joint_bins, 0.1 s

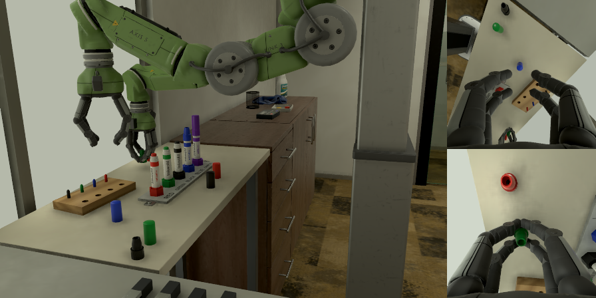R joints -1 17 48 21 148 104 -33, 603 -188 38, 0 0 -100, -100 -2 0, 0, tips 19 -6 147, 18 5 147, -18 5 147, -18 -5 147. L joints 3 -33 92 57 69 -159 -84, 445 219 203, 0 0 -100, 87 50 0, 31, tips 19 23 147, 18 -24 146, -18 -24 146, -18 24 147. Torso joints 779. Base. Camera -81 947 398, 32 -91 -25, -94 -33 -2

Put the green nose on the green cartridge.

125 113 149 131 123 140 107 0 128 128 128 128 128 128 128 128 128 128 128 128 128 128 128 128 128 128 128 63 128 128 128 128 128 128 128 128 128 128 128 128 128 128 128 128
